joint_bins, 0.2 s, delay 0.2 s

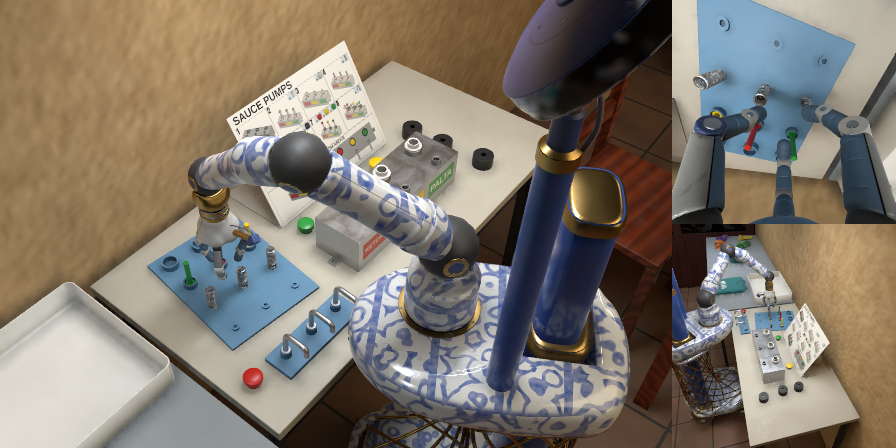R joints -21 44 -42 102 37 49 -79, 522 -81 921, -1 0 -100, 76 65 -1, 47, tips 0 -31 147, 27 16 147, -27 16 147. Torso joints 580. Base. Camera 90 937 2153, 13 -68 -72, -99 -17 -1

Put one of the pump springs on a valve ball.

128 133 130 124 129 127 131 84 128 128 128 128 128 128 128 128 128 128 128 128 128
